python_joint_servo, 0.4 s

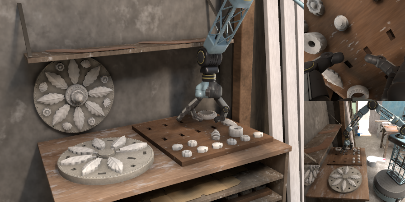R joints 32 53 6 90 -1 42 -51, 695 -320 71, -4 10 -99, 92 40 0, 49, tips 0 -37 159, 30 124 157, 0 35 161, -30 124 157. Torso joints 627. Base. Camera 36 867 541, 61 -75 -27, -78 -62 -5
arm.servo_j([0.564, 0.917, 0.103, 1.579, -0.020, 0.734, -0.894])
arm.gripper.move(0.049)
arm.move_thumb(0.000, -0.037, 0.159)
arm.move_index(0.030, 0.124, 0.157)
arm.move_middle(0.000, 0.035, 0.161)
arm.move_ring(-0.030, 0.124, 0.157)
torso.move(0.627)
base.move(0.000, 0.000, 0.000)

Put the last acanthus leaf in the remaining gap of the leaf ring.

arm.servo_j([0.793, 0.999, 0.249, 1.442, -0.176, 0.842, -1.467])
arm.move_thumb(0.000, -0.038, 0.159)
arm.move_middle(0.000, 0.035, 0.162)
arm.move_ring(-0.030, 0.124, 0.158)
